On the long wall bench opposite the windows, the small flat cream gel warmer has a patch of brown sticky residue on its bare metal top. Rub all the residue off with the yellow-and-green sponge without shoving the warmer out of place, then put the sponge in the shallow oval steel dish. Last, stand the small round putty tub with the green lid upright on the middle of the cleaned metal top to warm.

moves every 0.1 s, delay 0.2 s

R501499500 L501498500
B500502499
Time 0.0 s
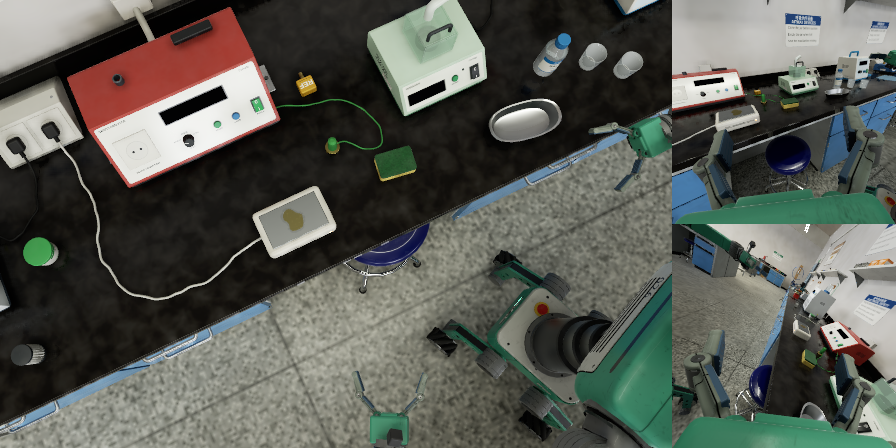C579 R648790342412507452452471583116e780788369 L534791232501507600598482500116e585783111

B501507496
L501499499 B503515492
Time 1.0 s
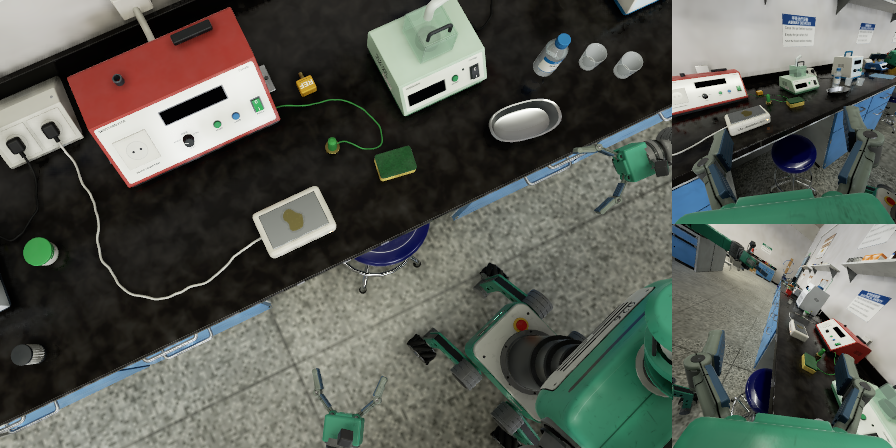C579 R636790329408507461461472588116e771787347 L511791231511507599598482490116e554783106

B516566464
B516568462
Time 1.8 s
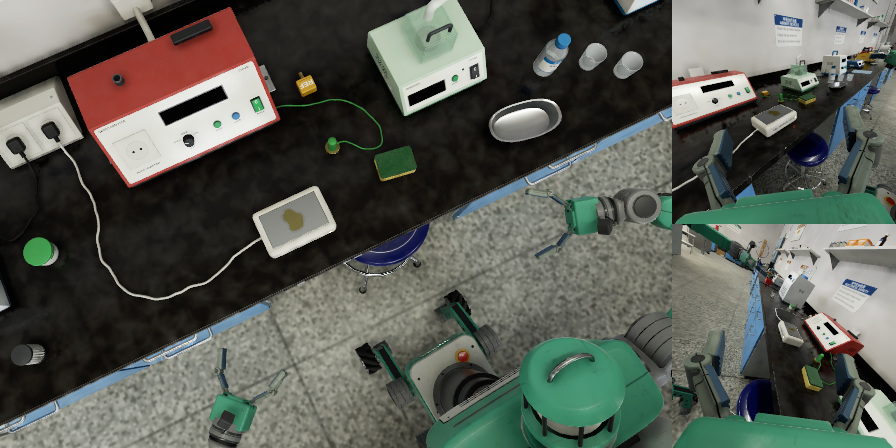C579 R606790306402507482481472594116e742788293 L462791237533507594593482469116e477783106

B515564465
B514560467
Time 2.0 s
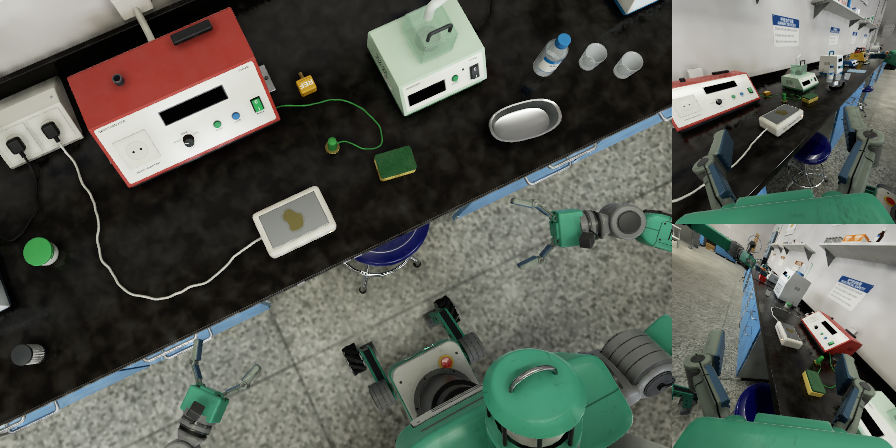C579 R597790301401507488487472595116e732788280 L450791241538507592591481464116e457783109

B513556469
B512551472
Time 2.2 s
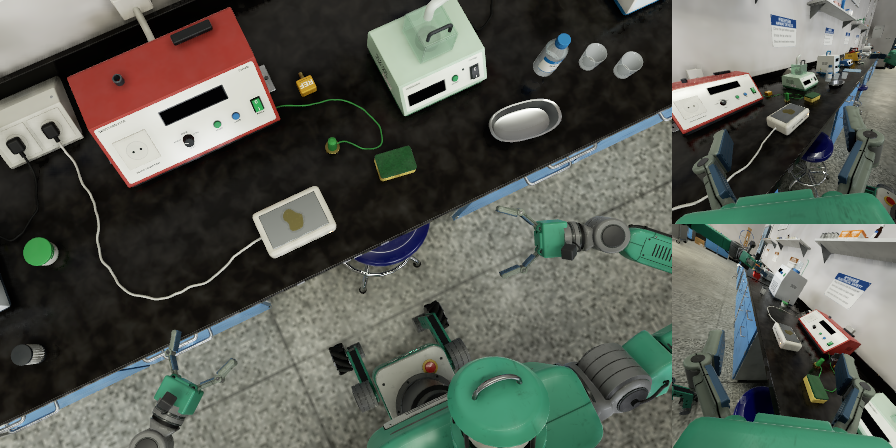C579 R588790297400507493491471595116e722788269 L438791244543507590589481459116e439783112

B510545475
B508538478
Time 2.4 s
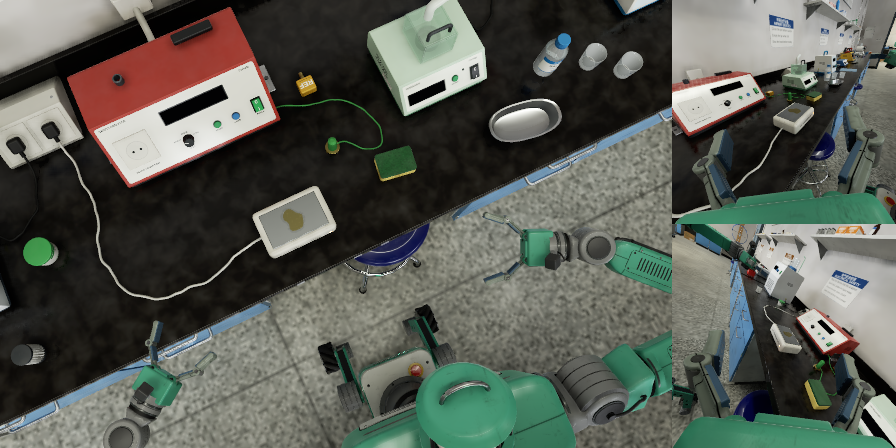C579 R581790294400507498496472596116e713788260 L429791248547507588587481455116e423783116

B507532482
B506525486
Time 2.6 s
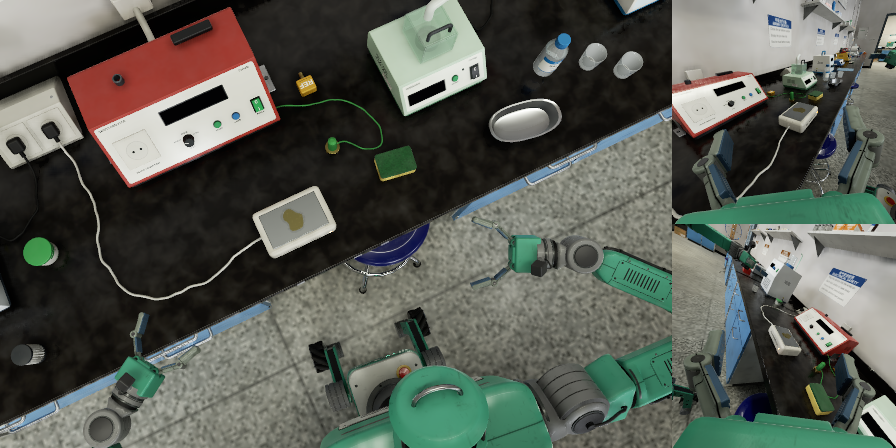C579 R575790291400507501499472596116e706789252 L421791251550507586586481452116e410783120

B504517490
B502510495
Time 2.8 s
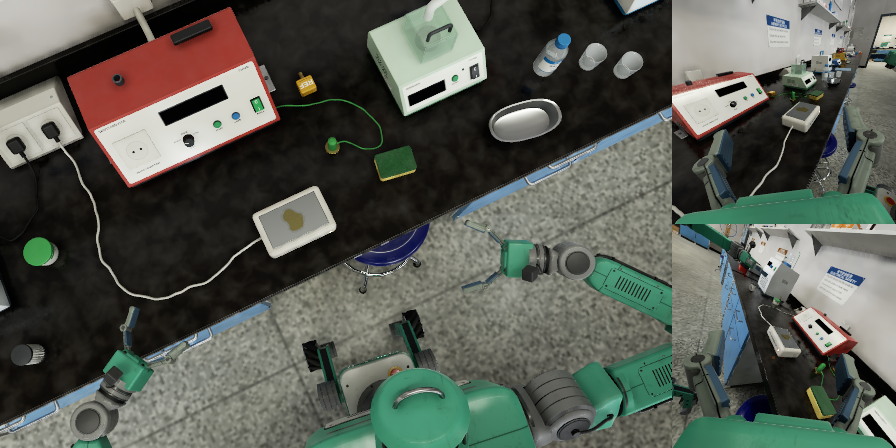C579 R571790290400507504502471596116e700789246 L416791254552507585584481450116e401783123

hold
hold
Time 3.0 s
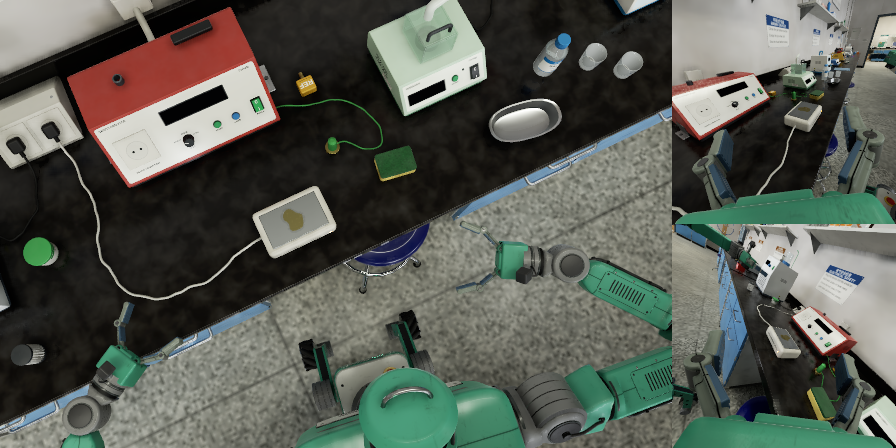C579 R569790290400507505503472596116e697789243 L414791255553507584584481449116e395783125

hold
hold
